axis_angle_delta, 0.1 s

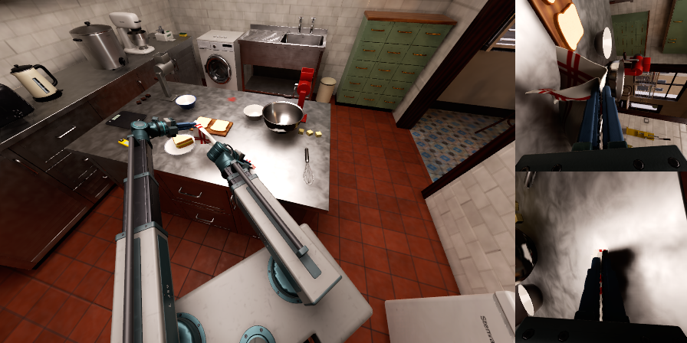R 536 -273 80, 18 -58 -79, -26 75 -61, 3. L 827 -116 188, 21 -92 -34, 12 -32 94, 3. Camera 28 -38 725, 54 -31 -78, -49 -87 0

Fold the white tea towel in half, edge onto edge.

right position: 0.0 0.0 3.0; gripper: 0.0
left position: 0.0 0.1 3.2; rotation: -0.97 -0.24 0.03 0.9; gripper: 0.0
